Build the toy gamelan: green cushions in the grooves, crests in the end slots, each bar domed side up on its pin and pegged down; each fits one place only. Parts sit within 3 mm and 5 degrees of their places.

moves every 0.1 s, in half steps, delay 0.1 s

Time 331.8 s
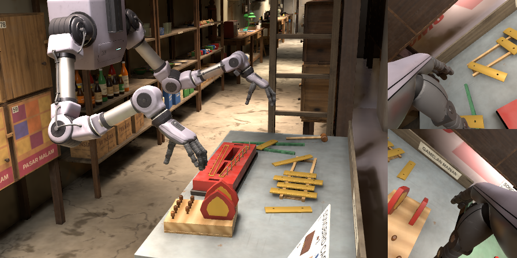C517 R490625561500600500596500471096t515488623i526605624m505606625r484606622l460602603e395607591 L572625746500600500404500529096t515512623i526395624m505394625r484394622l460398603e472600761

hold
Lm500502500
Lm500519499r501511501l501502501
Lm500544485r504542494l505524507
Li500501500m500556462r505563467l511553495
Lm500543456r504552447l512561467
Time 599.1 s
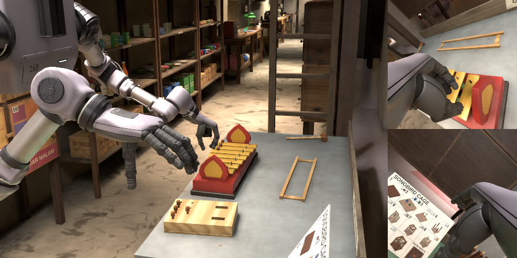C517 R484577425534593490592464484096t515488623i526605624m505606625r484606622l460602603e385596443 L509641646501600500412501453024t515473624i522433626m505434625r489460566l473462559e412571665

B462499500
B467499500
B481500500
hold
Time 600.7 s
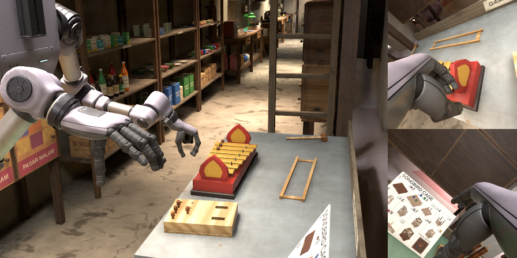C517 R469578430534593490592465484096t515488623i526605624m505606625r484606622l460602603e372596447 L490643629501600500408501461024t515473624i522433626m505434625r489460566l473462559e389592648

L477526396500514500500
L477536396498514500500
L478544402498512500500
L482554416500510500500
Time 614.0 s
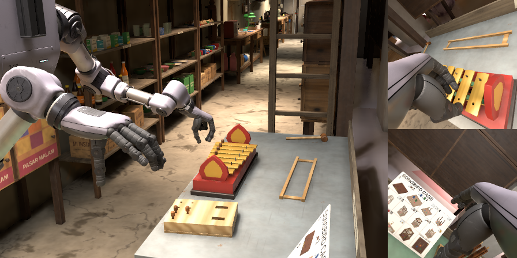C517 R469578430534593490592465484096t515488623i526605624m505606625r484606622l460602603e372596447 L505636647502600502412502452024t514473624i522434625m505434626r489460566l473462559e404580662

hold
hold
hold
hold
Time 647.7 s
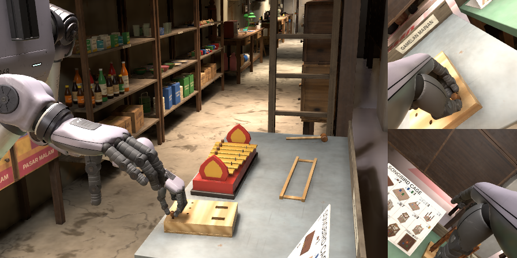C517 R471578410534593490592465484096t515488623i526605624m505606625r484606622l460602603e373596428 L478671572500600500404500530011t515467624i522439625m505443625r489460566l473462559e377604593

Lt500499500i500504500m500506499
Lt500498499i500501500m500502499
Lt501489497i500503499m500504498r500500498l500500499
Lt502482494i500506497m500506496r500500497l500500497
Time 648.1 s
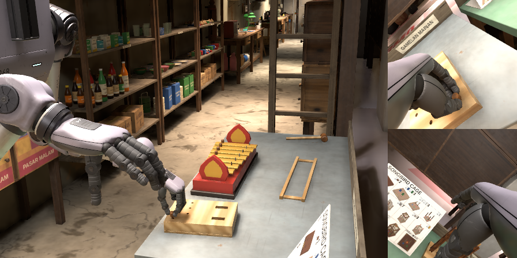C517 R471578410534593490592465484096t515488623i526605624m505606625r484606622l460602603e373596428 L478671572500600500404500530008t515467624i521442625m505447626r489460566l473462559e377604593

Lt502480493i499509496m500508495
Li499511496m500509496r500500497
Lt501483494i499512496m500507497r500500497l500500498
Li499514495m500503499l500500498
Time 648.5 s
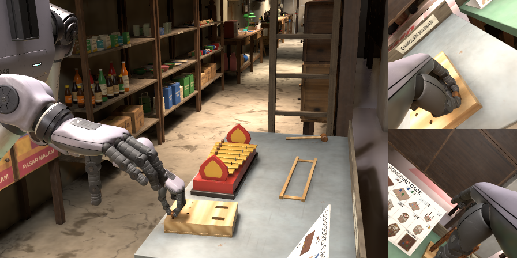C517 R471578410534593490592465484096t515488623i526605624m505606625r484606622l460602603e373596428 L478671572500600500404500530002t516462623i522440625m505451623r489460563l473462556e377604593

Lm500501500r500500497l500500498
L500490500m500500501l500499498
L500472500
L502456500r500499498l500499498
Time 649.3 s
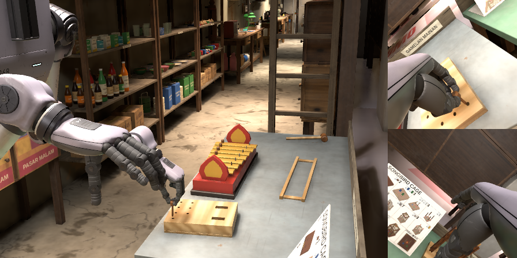C517 R471578410534593490592465484096t515488623i526605624m505606625r484606622l460602603e373596428 L478657573500600499404501528001t515462623i522440626m505452624r488459557l473461552e376603599

L525412558500478502500
L532426575500472502500
L537438589500468500500
L538452595500466500500
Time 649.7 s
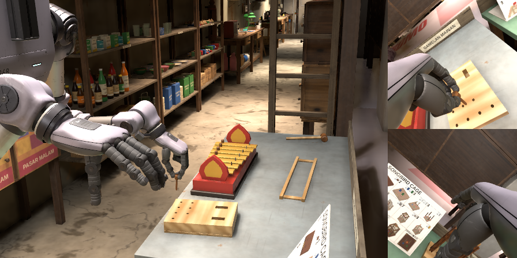C517 R471578410534593490592465484096t515488623i526605624m505606625r484606622l460602603e373596428 L483639586500600500401500512001t515462623i522440626m505452624r488458556l472460551e384595622

L540464598502464500500
L543472600502462500500
L543480602500462500500i499516494m500499500r500499500
L542488604500460500500
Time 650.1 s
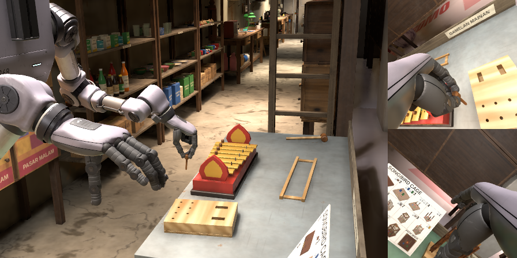C517 R471578410534593490592465484096t515488623i526605624m505606625r484606622l460602603e373596428 L492632607500600500401500486001t515462623i522440626m505452624r488458556l472460551e398573648

L542494604500460500500
L543500602500460500500
L544508604502462500500
L542518606502462500500
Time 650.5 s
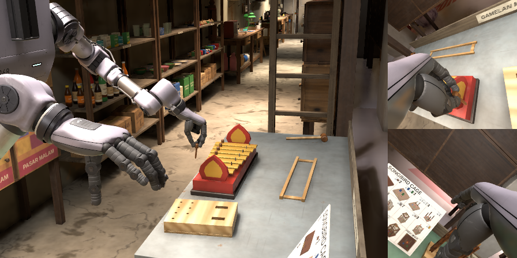C517 R471578410534593490592465484096t515488623i526605624m505606625r484606622l460602603e373596428 L499631626500600499408499462001t515462623i522440626m505451623r488457556l472460551e409556657

L539528603502462500500
L535542591502466500500
L530562572500472500500t503485494i499516493m500499501
L519570545500480500500
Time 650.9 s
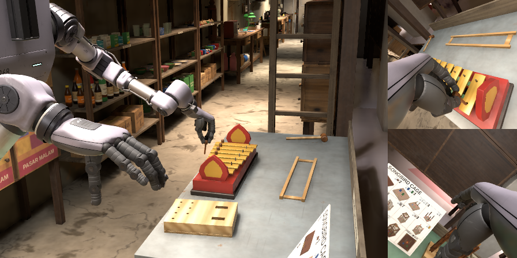C517 R471578410534593490592464484096t515488623i526605624m505606625r484606622l460602603e373596428 L508638650499600500423499437001t515462623i522440626m505451623r488457556l472460551e411570649

L507562517
L500542502
L500522498
Li499517493m500498501
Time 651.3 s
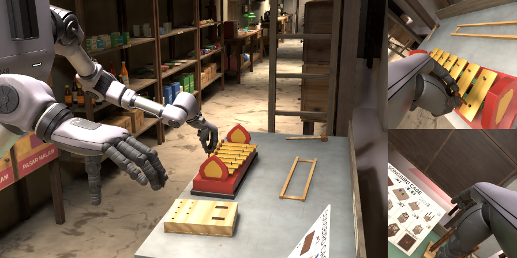C517 R471578410534593490592465484096t515488623i526605624m505606625r484606622l460602603e373596428 L510649654499600499427499432001t515462623i522440625m505451624r488457556l472460551e412580642

hold
hold
L498502500501500496500
L494506501500500490500
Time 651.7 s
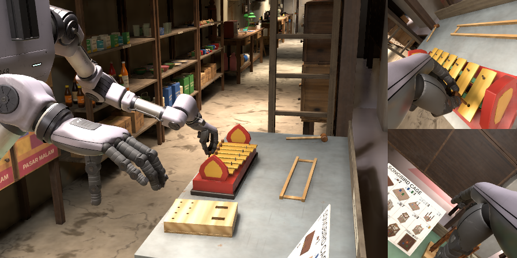C517 R471578410534593490592464484096t515488623i526605624m505606625r484606622l460602603e373596428 L510649654500600500426500432001t515462623i522440625m505451624r488457556l472460551e411580641

L492510501499500486500
L492510501497500486500
L496510501t502485494m500497502
L498510502
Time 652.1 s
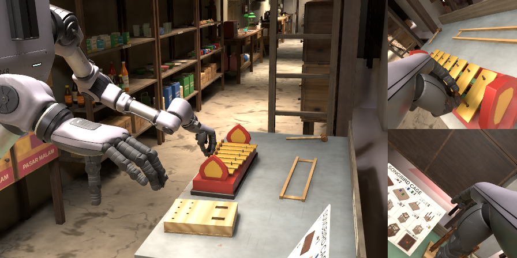C517 R471578410534593490592465484096t515488623i526605624m505606625r484606622l460602603e373596428 L509651654509600499427506432001t515462623i522440625m505451624r488457556l472460551e408580642

L500510500
L500508500
L500506500
L502506500
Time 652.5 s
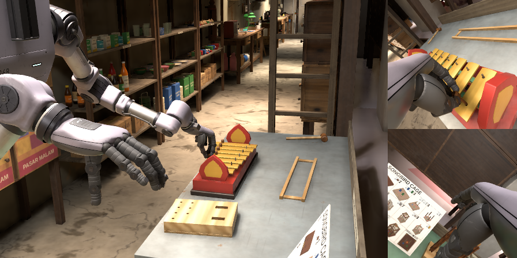C517 R471578410534593490592465484096t515488623i526605624m505606625r484606622l460602603e373596428 L509653654509600499427506432001t515461623i522440625m505451624r488457556l472460551e408581641

L500508500
L500510500
L500510500
L502510498
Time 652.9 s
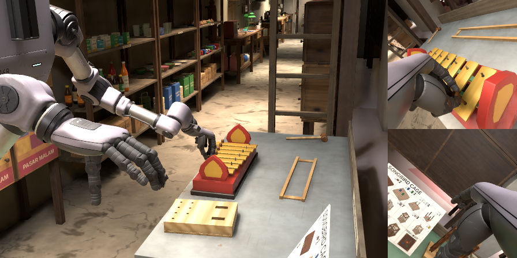C517 R471578410534593490592465484096t515488623i526605624m505606625r484606622l460602603e373596428 L509655655509600499427506432001t515461623i522440625m505451624r488457556l472460551e408583639

L500512500
L500512500
L500510500
L502510500
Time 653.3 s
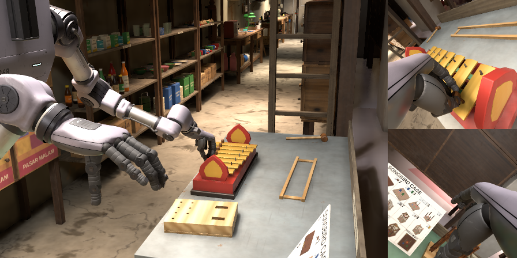C517 R471578410534593490592465484096t515488623i526605624m505606625r484606622l460602603e373596428 L509657654509600499427506432001t515461623i522440625m505451624r488457556l472460551e408585638

L500508500
L500506500
L500506500
L502508500
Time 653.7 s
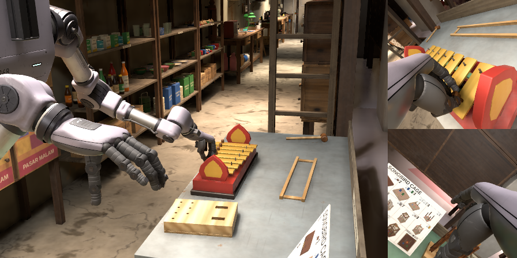C517 R471578410534593490592465484096t515488623i526605624m505606625r484606622l460602603e373596428 L509658655509600499427506432001t515461623i522440625m505451624r488457556l472460551e408585637

L502508500
L500510500
L500512498
L502512498
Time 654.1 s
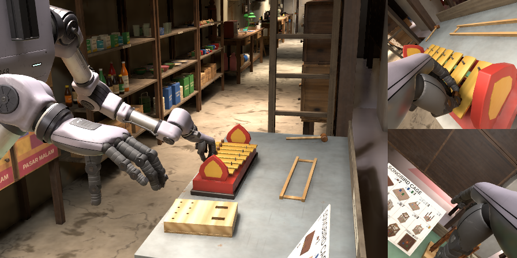C517 R471578410534593490592465484096t515488623i526605624m505606625r484606622l460602603e373596428 L509661654509600499427506432001t515461623i522440625m505451624r488457556l472460551e409587635

L502512500
L502510502
L500508500
hold
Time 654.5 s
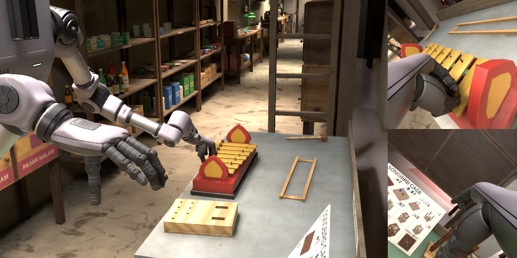C517 R471578410534593490592465484096t515488623i526605624m505606625r484606622l460602603e373596428 L509663654509600499427506432001t515462623i522440625m505451624r488457556l472460551e409588633

hold
L500500500
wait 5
Lt502491497i499510497m500499501
L500502500t500498499i500502499m500499500
Lt500501500i500499500
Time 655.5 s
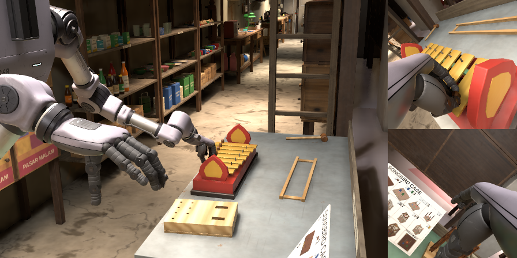C517 R471578410534593490592465484096t515488623i526605624m505606625r484606622l460602603e373596428 L509663654509600499427506432001t515462623i522440626m505451624r488457556l472460551e409588633

hold
Lt500501500i500499500m500498501
Lt500501500m500497501
Lt500504500i500496500m500494501
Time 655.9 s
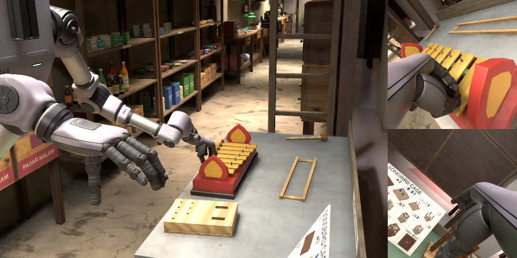C517 R471578410534593490592465484096t515488623i526605624m505606625r484606622l460602603e373596428 L509663654509600499427506432005t515464623i522437626m505451624r488457556l472460551e409588633

Lt500508500i501493499m500485501r500502504l500501503
Lt500507501m500481501r500503506l501502505
Li500498500r500503507l501502506
L500498502t500502501m500495501r500501506l500501505
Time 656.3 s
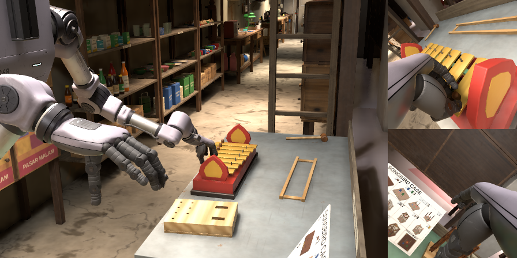C517 R471578410534593490592465484096t515488623i526605624m505606625r484606622l460602603e373596428 L509663654509600499427506432020t515470624i522432625m505438625r488459559l473461554e409588633

L500482502t500505500i500498500m500498500r500500504
L500460500t500508500i501494500m500496500l500500502
L502434500t500510500i501491500m500492500r500500502
L506416497i501494500r500500501
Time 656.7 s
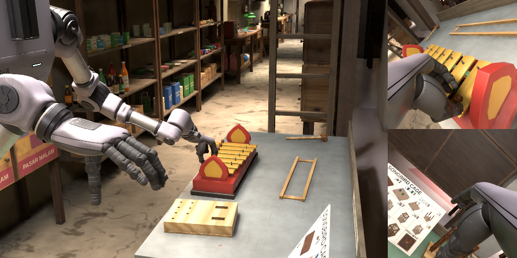C517 R471578410534593490592465484096t515488623i526605624m505606625r484606622l460602603e373596428 L509657654509600499427506432033t515477624i523428625m505429625r489460565l473462559e408584639

L513404492500500500500
L518404487t500502500
L525410479
L530422476
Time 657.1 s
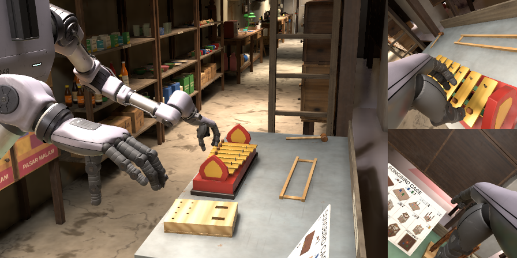C517 R471578410534593490592465484096t515488623i526605624m505606625r484606622l460602603e373596428 L512638652509600500427507432044t515482624i523423625m505424625r489460566l473462559e411568650

L528446477
L523468482
L512488490
L505496495
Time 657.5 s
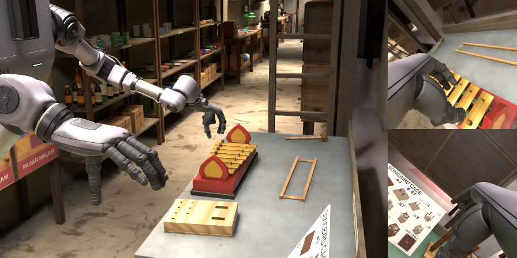C517 R471578410534593490592465484096t515488623i526605624m505606625r484606622l460602603e373596428 L517628648509600499427506432044t515483624i523423625m505424625r489460566l473462559e415567651

hold
hold
hold
hold
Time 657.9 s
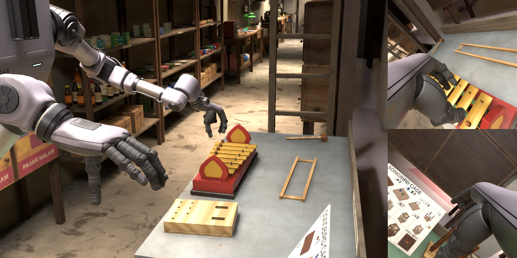C517 R471578410534593490592464484096t515488623i526605624m505606625r484606622l460602603e373596428 L517628648509600499427506432044t515483624i523423625m505424625r489460566l473462559e415567651

hold
hold
hold
hold
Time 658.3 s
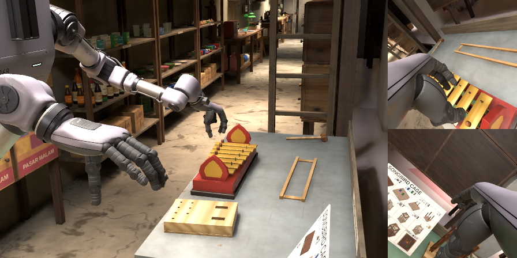C517 R471578410534593490592465484096t515488623i526605624m505606625r484606622l460602603e373596428 L517628648509600499427506432044t515483624i523423625m505424625r489460566l473462559e415567651

hold
hold
hold
hold
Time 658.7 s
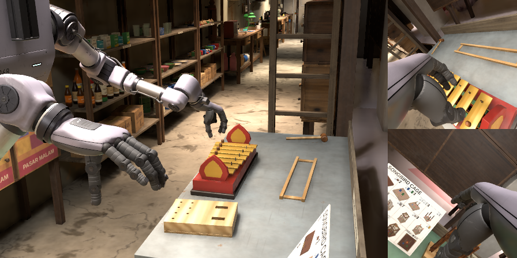C517 R471578410534593490592465484096t515488623i526605624m505606625r484606622l460602603e373596428 L517628648509600499427506432044t515483624i523423625m505424625r489460566l473462559e415567651

done
